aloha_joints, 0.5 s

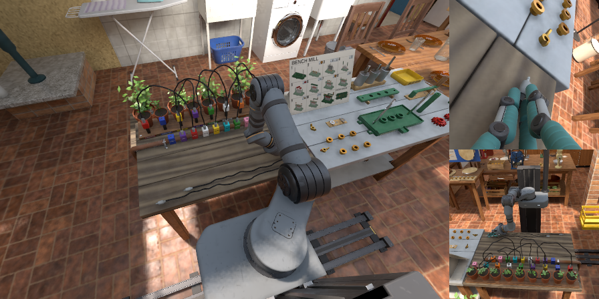R joints 47 -46 67 117 -99 63 -103, 413 -357 19, -17 -80 -58, -12 -57 82, 10. Torso joints 766. Base. Head -17 54. Camera 9 149 790, 56 -17 -81, -29 -96 0
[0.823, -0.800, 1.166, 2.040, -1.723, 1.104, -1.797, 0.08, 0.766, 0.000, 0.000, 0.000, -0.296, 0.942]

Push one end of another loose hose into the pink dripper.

[0.829, -0.745, 0.968, 2.100, -1.628, 1.017, -1.848, 0.00, 0.766, 0.000, 0.000, 0.000, -0.295, 0.942]
